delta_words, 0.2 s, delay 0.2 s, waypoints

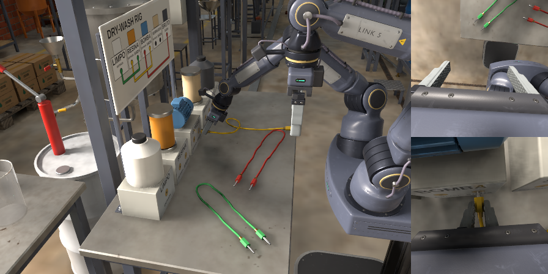R -33 721 1266, -45 89 11, 24 0 97, 16. L 181 363 680, 0 100 0, 23 0 97, 110. Base. Camera 1623, -2 51 86, 100 5 0

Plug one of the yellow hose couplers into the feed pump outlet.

R left 18 away 4 tipaway 0 close 16 L left 1 B500500500
